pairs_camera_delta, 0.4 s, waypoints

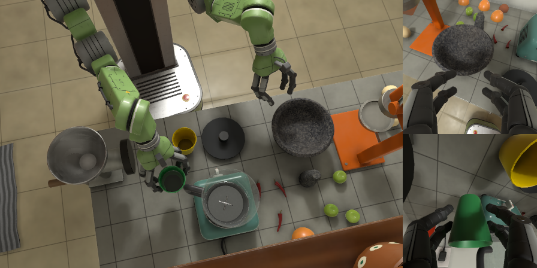R -90 117 962, 26 64 72, 83 -54 18, 59, tips 18 -38 147, 18 38 146, -18 40 147, -18 -40 147. L 225 -121 1026, 33 72 62, -84 51 -15, 50, tips 18 33 147, 18 -33 147, -18 -33 147, -18 33 146. Camera 2043, 0 -27 -96

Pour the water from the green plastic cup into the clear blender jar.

R: position x=-2 y=-55 z=-47 rotation rx=-2.6 ry=-7.2 rz=-4.8 thumb thumb_x=+0 thumb_y=-1 thumb_z=+0 index index_x=+0 index_y=+0 index_z=+0 middle middle_x=+0 middle_y=-9 middle_z=-1 ring ring_x=+0 ring_y=+9 ring_z=-1 | L: grip=+1 thumb thumb_x=+0 thumb_y=+1 thumb_z=+0 index index_x=+0 index_y=-1 index_z=+0 middle middle_x=+0 middle_y=+0 middle_z=+0 ring ring_x=+0 ring_y=+0 ring_z=+0
